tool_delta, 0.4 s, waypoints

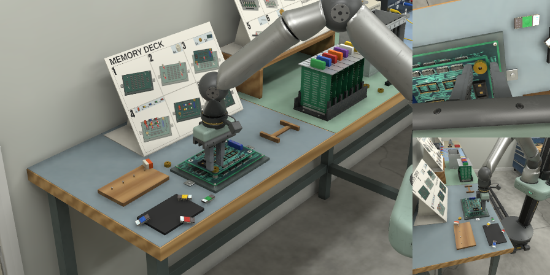R 6 945 1567, 0 100 0, -74 0 -67, 24. Base. Camera 1004, -1 48 88, 100 2 0

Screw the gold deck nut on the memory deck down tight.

R500500512500500464500 B500500500
